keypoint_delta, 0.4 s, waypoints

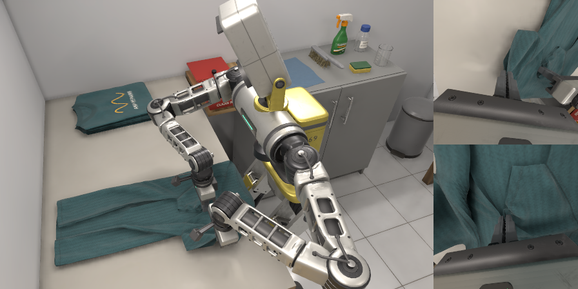R -47 944 709, 3 100 -8, -33 9 94, 3. L 2 867 549, -9 97 24, -32 -26 91, 3. Base. Camera 1748, -1 68 73, 100 1 0

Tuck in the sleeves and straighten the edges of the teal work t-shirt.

R505475496501500496498501504 L500500500502501496499499504
